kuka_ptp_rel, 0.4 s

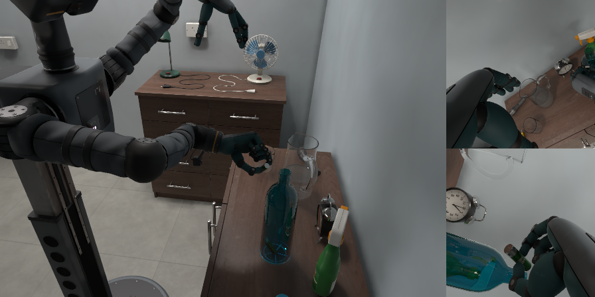R joints 87 10 -108 99 5 -88 35, 557 3 260, 74 -58 -34, 64 76 12, 3, tips 18 33 107, 19 58 108, 6 45 64, -10 43 57, -22 41 51. L joints 136 44 -82 94 -82 103 -129, 411 163 537, 0 0 -100, -100 0 0, 96, tips 15 12 123, 21 -106 124, 4 -106 125, -13 -107 122, -28 -104 102. Torso joints 789. Camera 547 -646 715, -13 84 -52, 99 16 0

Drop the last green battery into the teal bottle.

R: PTP_REL {A1 8.03, A2 3.40, A3 -5.91, A4 2.68, A5 -6.74, A6 1.87, A7 -5.93}
R: GRIP(0.0)
R: SET_thumb({thumb_x -0.1, thumb_y 0.4, thumb_z -1.2})
R: SET_middle({middle_x 0.0, middle_y -0.6, middle_z 1.8})
R: SET_ring({ring_x 0.1, ring_y -0.9, ring_z 1.9})
R: SET_little({little_x 0.0, little_y 0.0, little_z 1.0})
L: PTP_REL {A1 0.44, A2 -0.58, A3 0.10, A4 -1.30, A5 0.12, A6 0.48, A7 -0.64}
SET_torso({t1 -5.2})
